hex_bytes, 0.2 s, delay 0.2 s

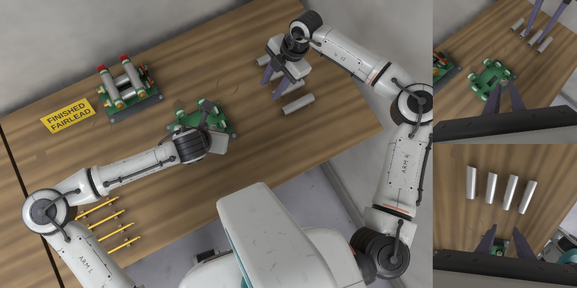R 156 1016 421, -19 96 -20, 55 -6 -83, 46. L -17 977 275, 17 91 37, 97 -9 -21, 22. Base. Camera 1128, 0 97 24, 100 1 0

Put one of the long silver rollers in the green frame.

9958058B885594087DA4F7D6855810882727686FF3800800800
